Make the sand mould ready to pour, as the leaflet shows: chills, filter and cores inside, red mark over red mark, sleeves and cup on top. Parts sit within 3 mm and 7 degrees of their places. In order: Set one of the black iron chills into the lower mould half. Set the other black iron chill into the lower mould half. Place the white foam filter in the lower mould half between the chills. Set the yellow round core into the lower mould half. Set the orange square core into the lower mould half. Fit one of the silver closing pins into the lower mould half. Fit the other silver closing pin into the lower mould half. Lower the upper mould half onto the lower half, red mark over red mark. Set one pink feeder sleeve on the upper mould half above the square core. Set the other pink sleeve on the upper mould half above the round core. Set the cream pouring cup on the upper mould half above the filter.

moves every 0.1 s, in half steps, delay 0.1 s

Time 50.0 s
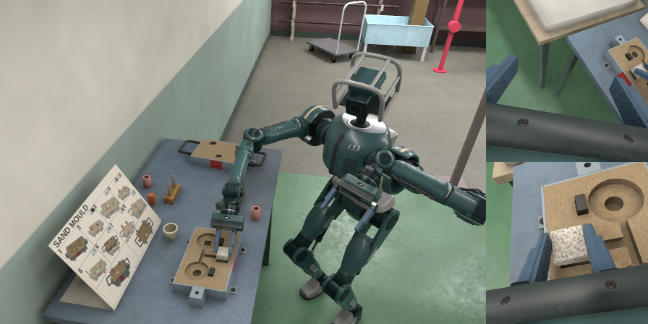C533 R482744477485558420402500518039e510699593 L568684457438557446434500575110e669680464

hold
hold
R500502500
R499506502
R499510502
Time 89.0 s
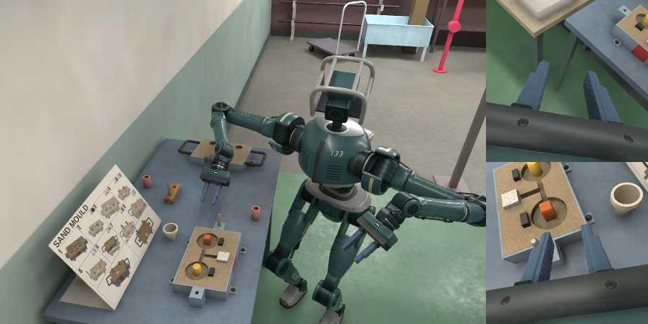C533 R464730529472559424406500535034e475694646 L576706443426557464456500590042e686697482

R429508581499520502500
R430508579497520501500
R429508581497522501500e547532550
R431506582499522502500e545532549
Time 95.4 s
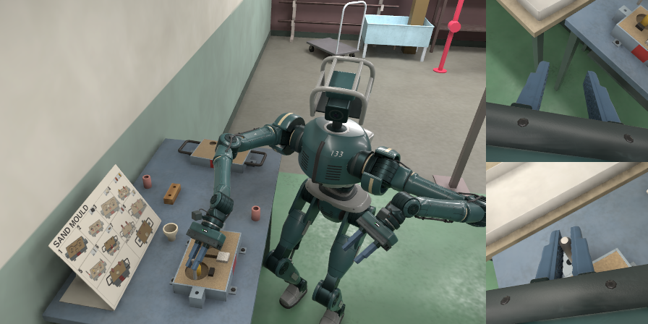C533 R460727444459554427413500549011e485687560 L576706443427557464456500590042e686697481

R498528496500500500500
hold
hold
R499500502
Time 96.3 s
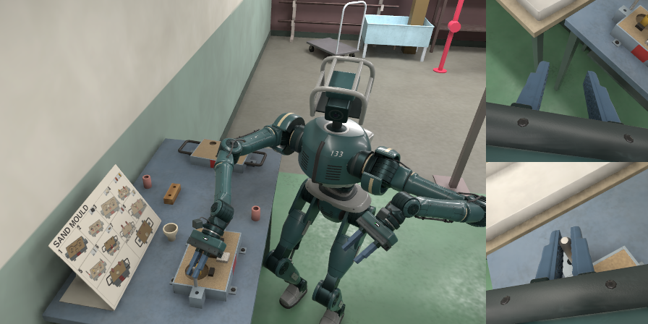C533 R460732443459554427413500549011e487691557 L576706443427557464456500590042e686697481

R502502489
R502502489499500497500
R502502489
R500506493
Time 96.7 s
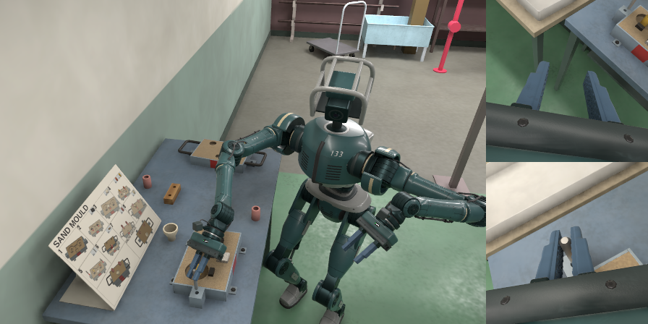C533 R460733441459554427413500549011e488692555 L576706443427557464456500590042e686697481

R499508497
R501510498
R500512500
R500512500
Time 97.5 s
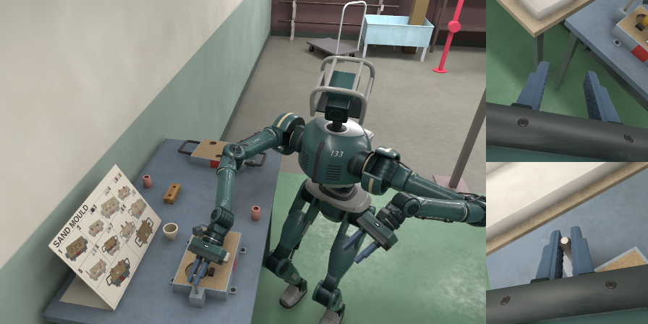C533 R460737440460555426413501548011e490695554 L576706443427557464456500590042e686697481

R499512502
R499512502
R500512500
R500512500
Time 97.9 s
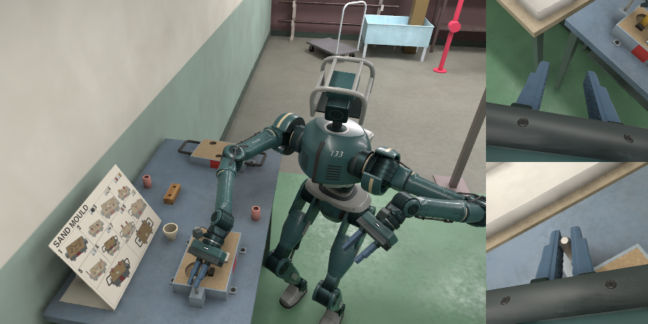C533 R460740440460554426412501548011e490696554 L576706443427557464456500590042e686697481

R499510502
R499510502
R499512502
R499510502
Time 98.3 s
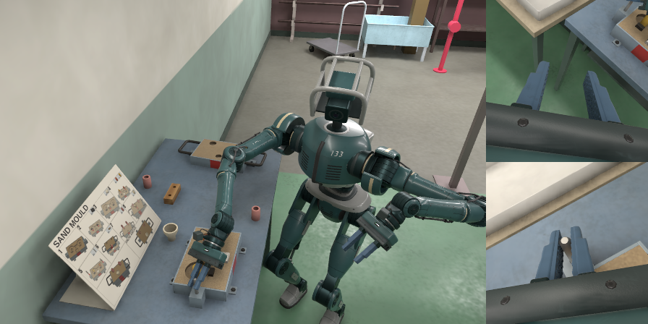C533 R460742440460554426412501548011e490698554 L576706443427557464456500590042e686697481

hold
hold
R497504501502500501515
hold
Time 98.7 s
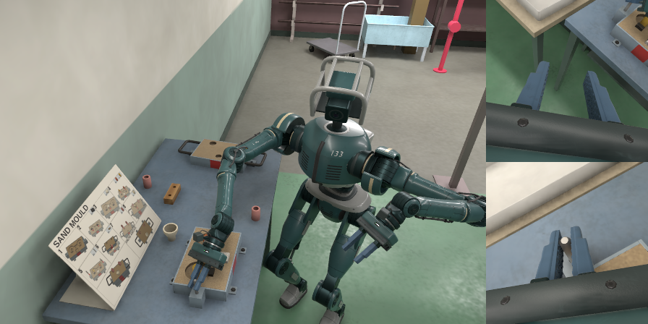C533 R460743440460554426412501548011e490698554 L576706443426557464456500590042e686697481

hold
hold
R503498499
hold
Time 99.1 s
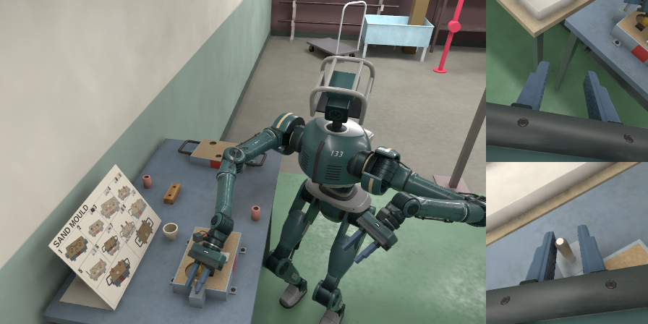C533 R460743440460555427413500548026e490698553 L576706443427557464456500590042e686697481

hold
hold
R504470500498500499500e498474503
R515440507498500496509e489456514
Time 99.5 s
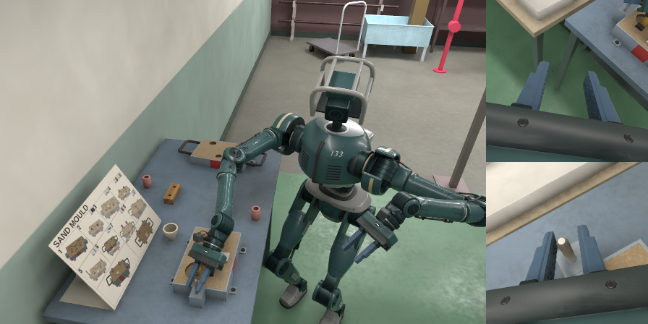C533 R460743440460555427412500548026e490698553 L576706443427557464456500590042e686697481

R542430519494498487500
R574442529490498475500
R593462536487498468500
R606478542487496464500
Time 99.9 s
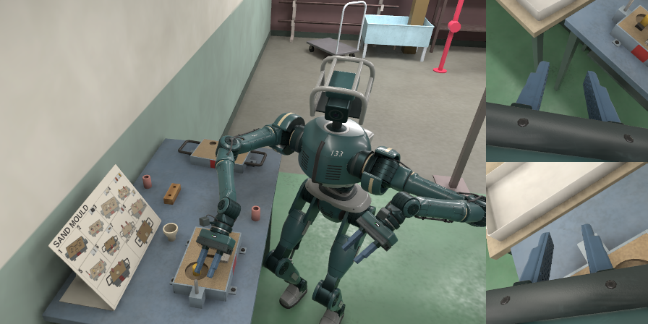C533 R468731443465555424413511548035e485689559 L576706443426557464456500590042e686697481

R609492544490496463500
R609498544493496463500e477504533
R611502545494496461500e481510526
R611500545494496461500e485514521
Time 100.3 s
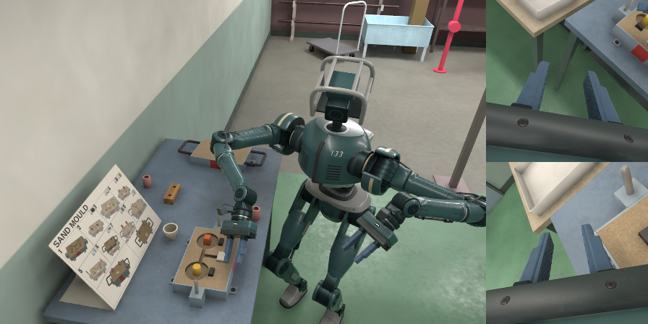C533 R494728453483555418419539543035e479688568 L576706443426557464456500590042e686697481

R611500545496496460500e489518514
R611502545501496461500e492520509
R610504547504496460500e494522506
R610502547504496460500e497520501
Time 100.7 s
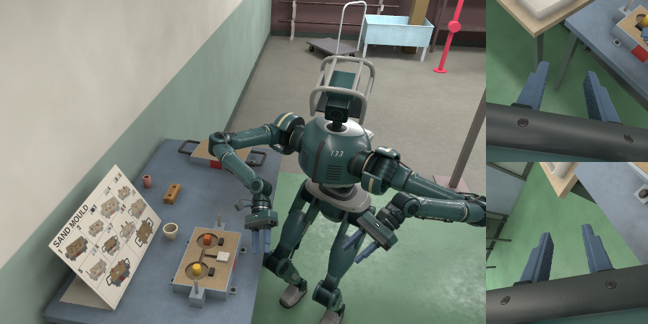C533 R517728463501556417432562541035e476692571 L576706443427557464456500590042e686697481

R608500546505496461500e503520495
R611500545507496462500e506520487
R610502547512496462500e511524483
R608496546510496464500e511522479
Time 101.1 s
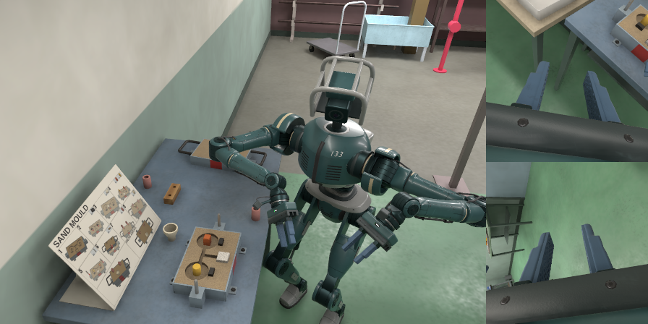C533 R540727472519557420451576542035e476696570 L576706443426557464456500590042e686698481

R599504545513496468500e515522476
R589498539512496470500e517518476
R573500534510496476500
R554500524509498482500
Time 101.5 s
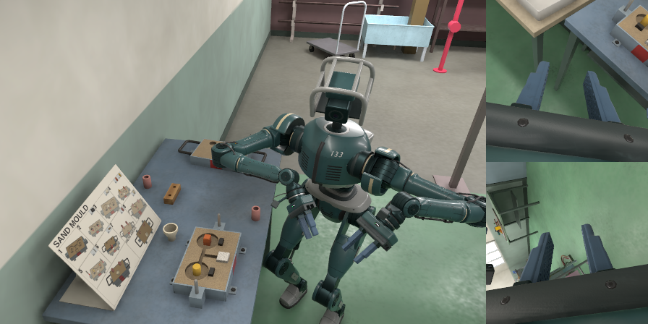C533 R560727481534557425469582548035e479700566 L576706443426557464456500590042e686698481

R530500512
R511500505
R502500501500498500500
hold
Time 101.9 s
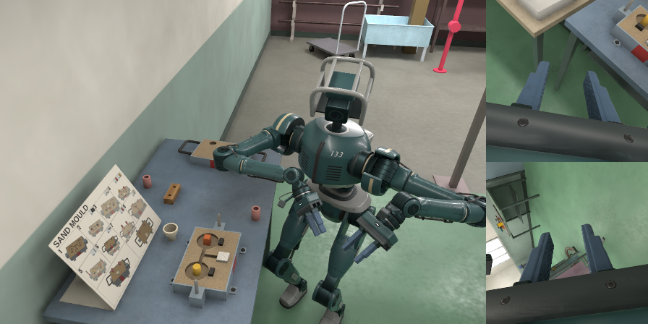C533 R565727484538557427473582550035e481703563 L576706443427557464456500590042e686698481

hold
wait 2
B500500499
B500501496
B500501491
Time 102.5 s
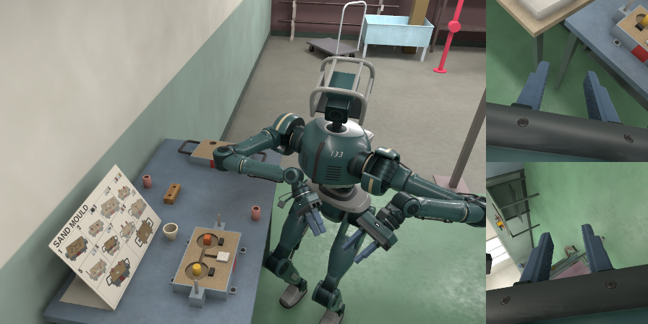C533 R565727484538557427473582550035e481703563 L576706443426557464456500590042e686698481

B500502485
B500503480
B500504476
R500500500 B501504471
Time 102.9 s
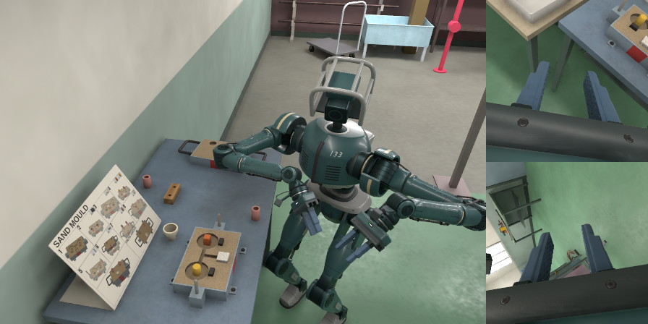C533 R562727484536557426475582551035e481703567 L571706443425557467460500591042e683698477

B501504466
B501505461
B500506457
B500507453
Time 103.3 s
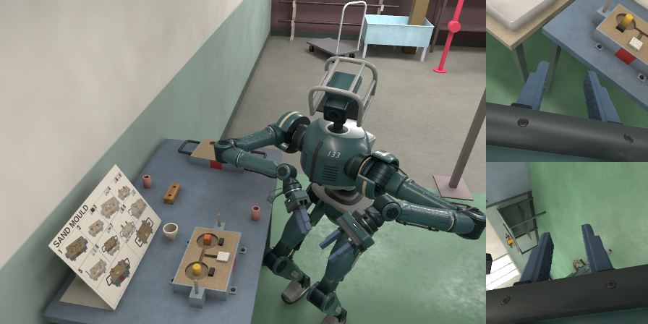C533 R553727487527557423481582554035e481703577 L557706445422557475470500595042e673698468

B500507449
B501508445
B501509441
B501509437
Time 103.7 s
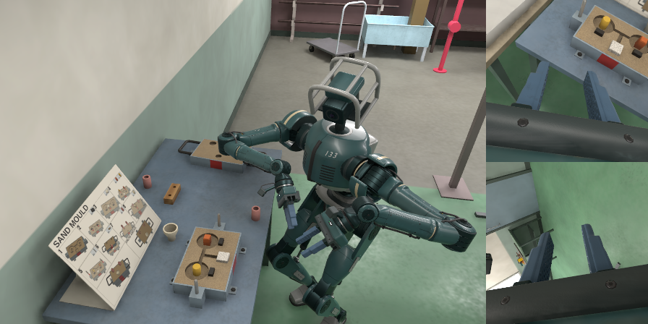C533 R541727492515557419489582556035e484703592 L539706450419557488485500599042e658698455

B501509433
B502510430
B502510427
B501511425
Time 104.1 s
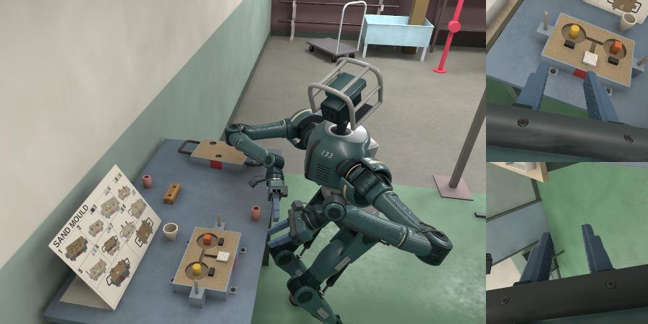C533 R528727500501557418499582557035e490703610 L519706459418557502502500600042e635698443

B501511421
B501511419
B502511417
B502512416
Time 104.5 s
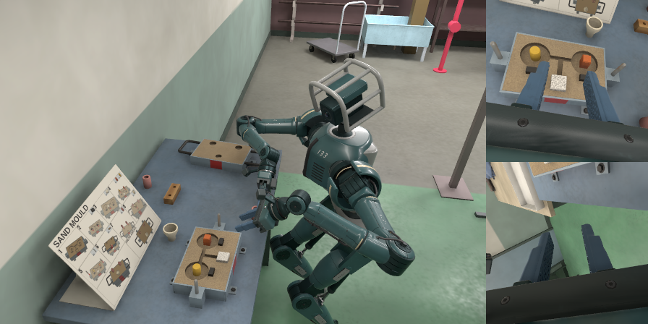C533 R513727516480557420514582555035e502703629 L494706478421558523528500596042e605698434

B502513413
B501512412
B501512412
B502512410
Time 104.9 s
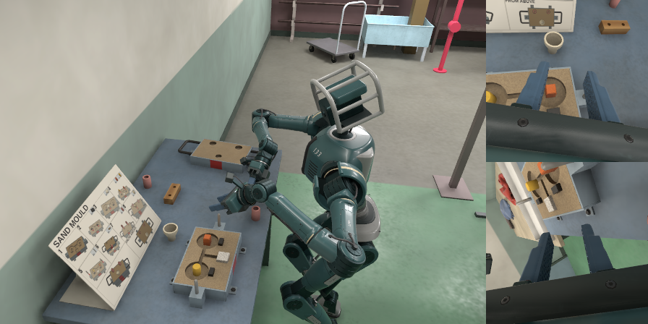C533 R503727532463557427526582551035e520703647 L476706500428558539548500588042e571697432

B502513410
B502513410
B502513410
B502512411
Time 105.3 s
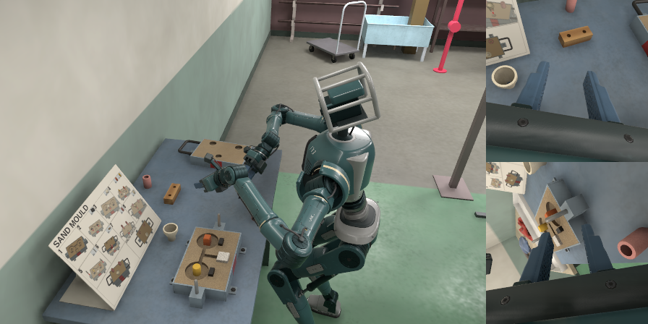C533 R496727556443557441539582541035e543703660 L461706533443558559572500570042e536697439

B501512411
B501512412
B502512414
B502512415
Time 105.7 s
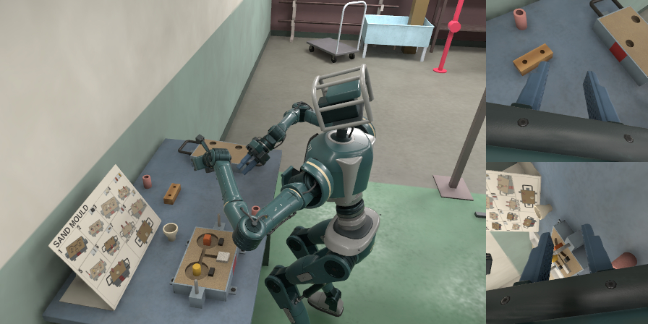C533 R497727579430557458549582530035e569703667 L457706566460557571587500549042e504697455

B501512417
B501512418
B501511422
B502511424
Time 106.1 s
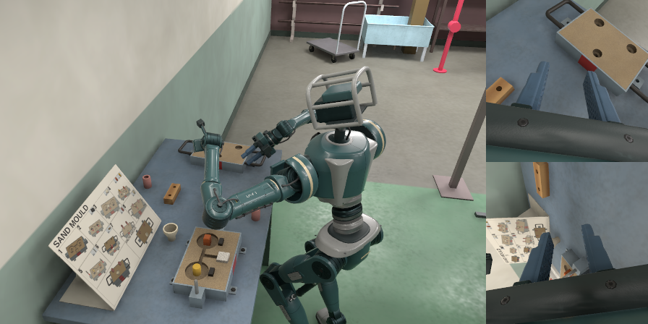C533 R502727598422557476554582517035e593703667 L460706595478557579596500526042e479697477

B502510426
B501510428
B501509432
B501509436
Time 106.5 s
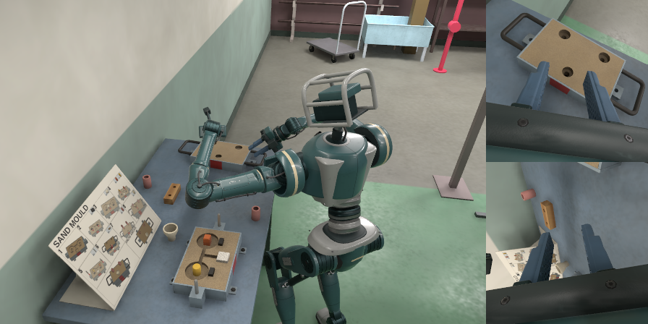C533 R510727615418557493557582505035e614703662 L468706621496558582600500505042e462698501

B501509440
B501508443
B501507448
B501507452
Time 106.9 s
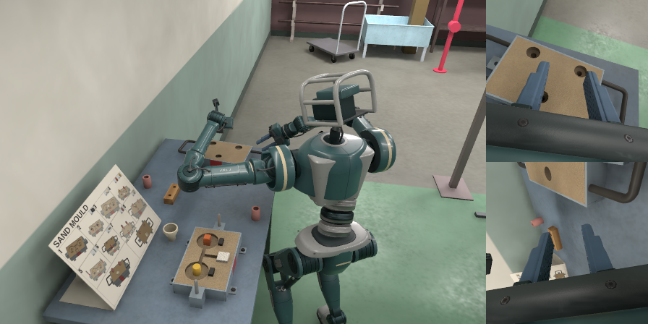C533 R519727626418557507557582495035e631703654 L479706640510557581599500488042e452698524

B500506456
B500506460
B500505465
B501504470
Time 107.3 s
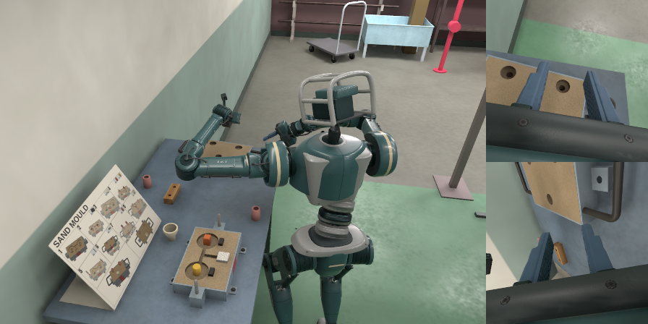C533 R527727633420557518556582488035e642703647 L489706652520557579597500475042e448698541

B501503475
B500503479
B500503484
B500502489
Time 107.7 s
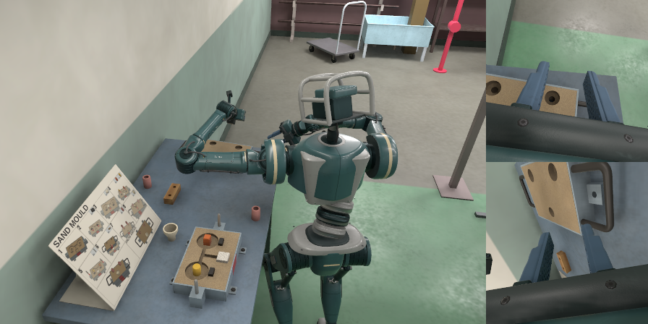C533 R532727637421557523555582484035e648703642 L495706658525558578595500469042e446698552

B500501494
hold
hold
hold
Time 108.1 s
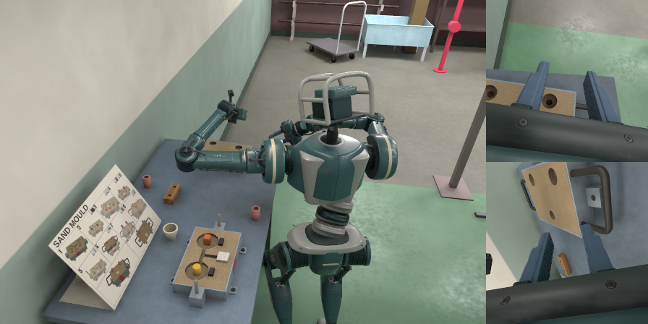C533 R533727638422557525555582483035e649703640 L497706659527557577594500467042e446698555

hold
R506526501500502500500 L476512504
R512554503500504500500 L448526508499500497493
R516574505 L427540511499500494500
R516574505500504500500e518548490 L417544512497500493500
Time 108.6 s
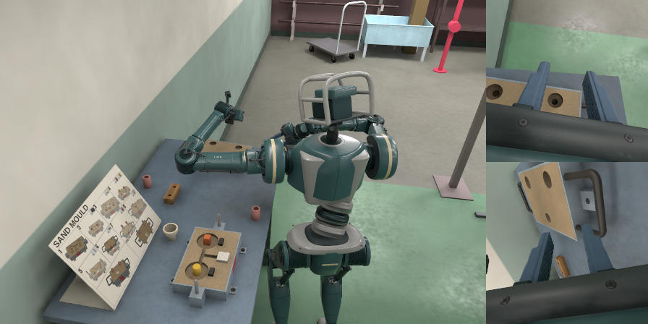C533 R534731638422557525555582483035e650707640 L494708660527557577594500467041e446700553

R515564502500504500500e514540490 L412546513496500495500
R512550503500504500500e512532491 L410546512498500496500
R506530501 L409548514499500494500
L409546514499500494500
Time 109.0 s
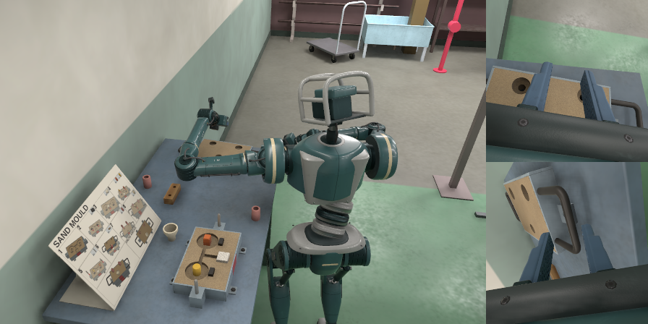C533 R537746639423557527554582481035e654716638 L474718663530558576594495467035e446704549

L409546514498500496500
L410546512498500496500
L410546512498500496500
L409546514499500494500
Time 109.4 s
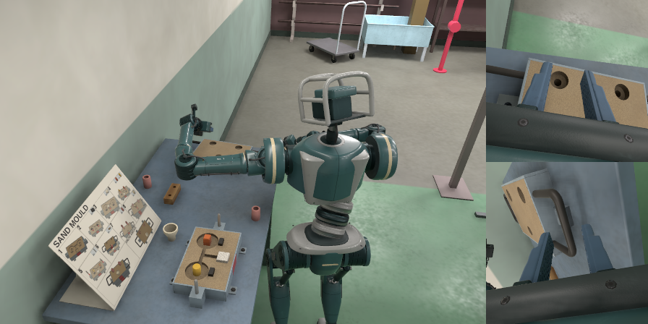C533 R538747639423557528554582481035e654717638 L457726666532558575594491467035e446703550

L411544515499500494500
L413544515498500496500
L420540512498500496500
L427536511498500496500e506492563
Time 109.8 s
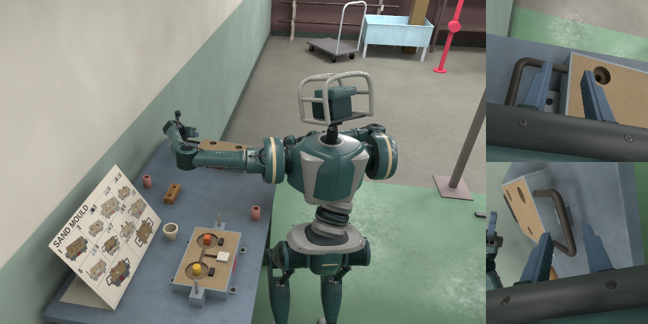C533 R538747639423557528554582481035e654717638 L438736669535557574593486467035e446698559

L442528511
L457522509499500497500
L475510506
hold
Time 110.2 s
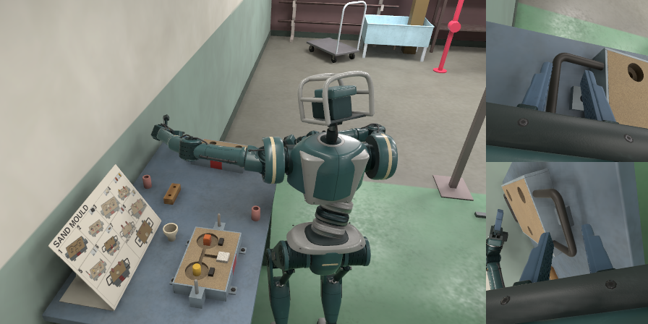C533 R538747639423557528554582481035e654717638 L424743672537557573593483466035e447697572

L498500499
hold
hold
hold
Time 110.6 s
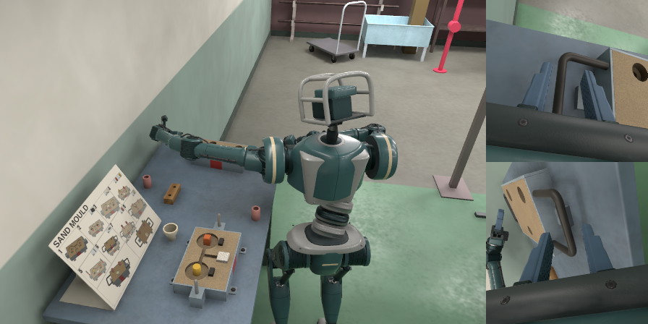C533 R538747639423557528554582481035e654717638 L422744672537557573593483467035e448697573

R489500491500494500500 L491500480500496500500
R479500485497490501500 L481500462499492502500
R482500487498492499500 L475500456500490500500
R494500494500496500500 L480500464500492500500
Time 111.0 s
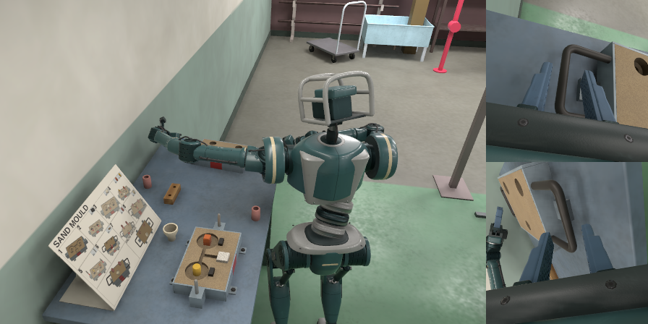C533 R535747637422557524555582483035e652717638 L420744667534558574594483470035e447698569

L489500479
hold
hold
L500500500
R496502502 L502502501
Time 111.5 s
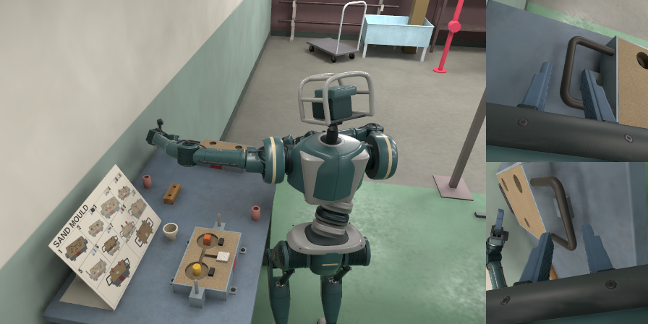C533 R535747636421557523555582483035e652716638 L418744663532558575595483473035e446698563

R480514506 L511514516
R461526509 L520528532500502500500
R454534514e457518501 L523540538
R453534515e455516500 L520542536
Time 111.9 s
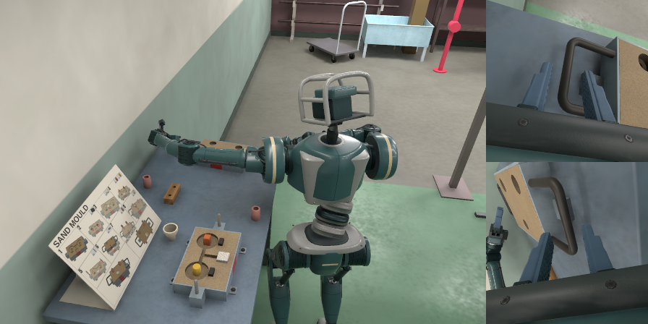C533 R531750637421557523555582483035e648719638 L420747666533558575594483472035e446698566

R459528512e461514499 L517538529
R470522507e469514497 L512528522
R482512506e482508498 L506518513
R491506504e491504499 L503508507
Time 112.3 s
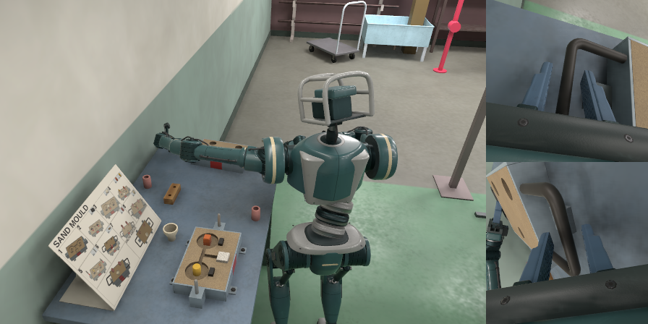C533 R522756640421557523555582484035e639722638 L424755673533558575594483472035e448700573

Re496500500
L502500501
hold
R502500501500502500500
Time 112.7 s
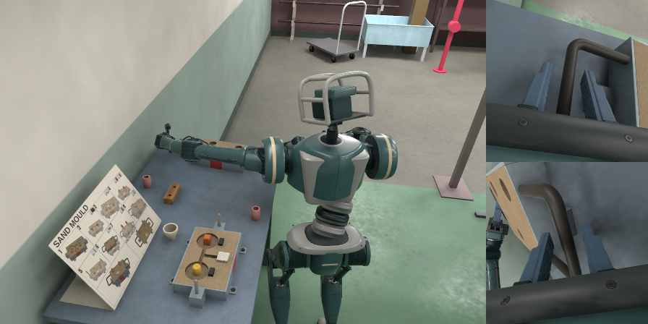C533 R521757640421557523555582484035e638722638 L424756673533558575594483472035e448700574

hold
R500500500
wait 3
R498500499
hold
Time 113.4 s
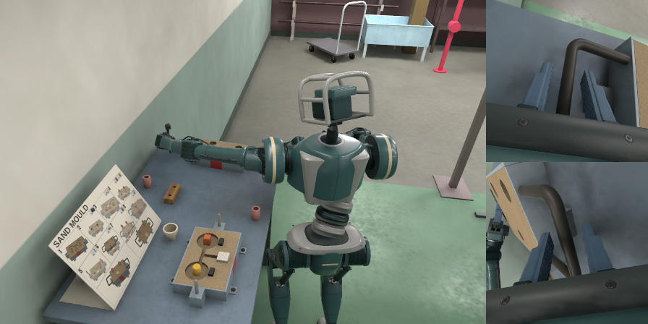C533 R521757640422557524555582483035e638722638 L424756674533558575594483472035e448700574

hold
hold
R502500501501500498465 L500500500500502500465
L499498502
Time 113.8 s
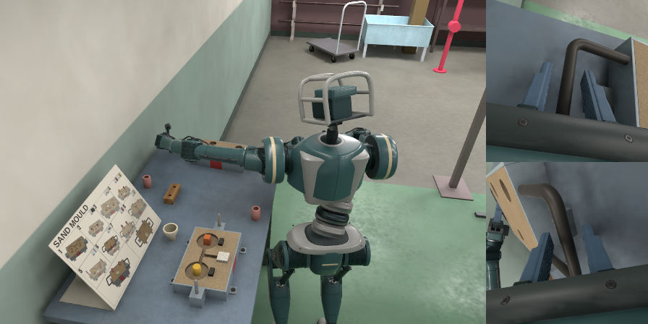C533 R521757640422557524555582483034e638722638 L424756674533558575594483472035e448700574

R501500498500498500500
hold
hold
R500500500500500500500
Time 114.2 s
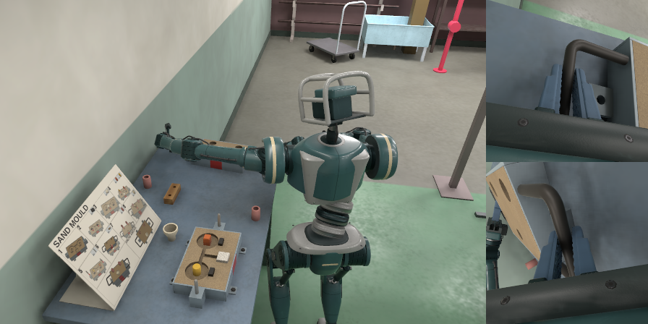C533 R521757640422558523555582484014e638722638 L424755674534558574594483471014e448700575

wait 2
R492498502 L506502499
R486494503 L514498497
R488474504 L518478497
R496448507e499468509 L527452502
R518422513501502506500e521454511 L551426517500504496500
